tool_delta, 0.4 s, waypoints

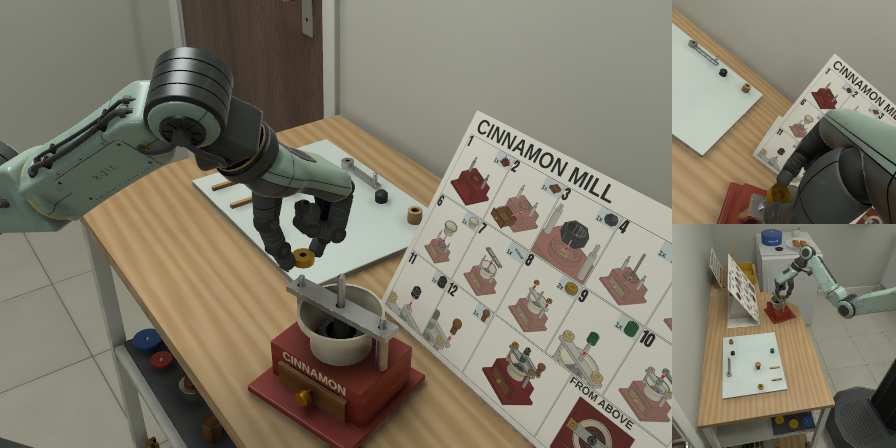R -42 491 686, 0 100 0, 81 0 58, 10, tips 20 36 148, 21 77 150, 8 54 76, -14 51 67. Base. Camera 668, 0 55 83, 100 0 0

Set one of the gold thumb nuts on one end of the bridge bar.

R501501507500500500490t501511497i501490497m500499501r500499501 B500500500
